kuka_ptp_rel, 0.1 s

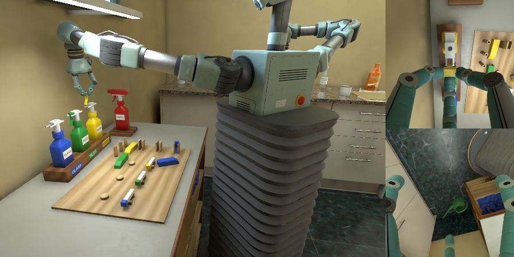R joints 0 116 15 126 -93 104 96, 306 -388 312, 0 0 -100, 0 100 0, 142, tips 0 -82 147, 71 41 147, -71 41 147. L joints 112 61 -105 46 -121 120 -153, 508 609 272, 8 -7 -99, -13 -99 5, 9, tips 0 17 146, 15 -9 146, -2 -1 144. Torso joints 393. Base. Camera -569 703 494, 80 -48 -36, -51 -86 2

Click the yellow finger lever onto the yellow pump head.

L: GRIP(0.0)
